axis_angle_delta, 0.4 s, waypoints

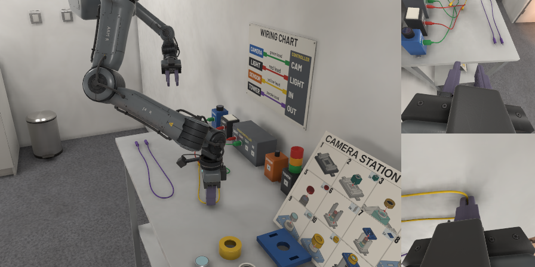R 166 -498 20, 0 0 -100, -37 -93 0, 3. L 334 216 182, -25 -78 -57, -95 31 0, 30. Base. Camera -268 -1335 685, 39 82 -42, 90 -44 -1

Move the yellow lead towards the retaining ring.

right position: -2.6 -5.8 -0.3; rotation: 0.04 0.00 -1.00 1.8; gripper: 0.0
left position: 0.0 0.0 0.0
